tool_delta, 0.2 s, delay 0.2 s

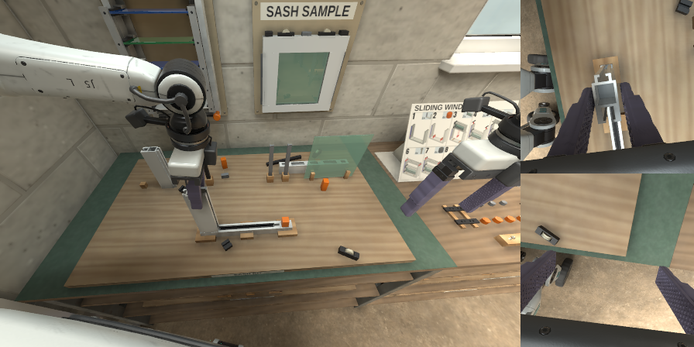R 389 339 227, 0 100 0, 100 0 7, 128. L -150 359 270, -15 99 -1, -7 0 100, 34. Base. Head 10 46. Camera 569, 0 72 70, 100 0 0

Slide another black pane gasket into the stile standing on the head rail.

L511505451499500505500 B500500500 E499500
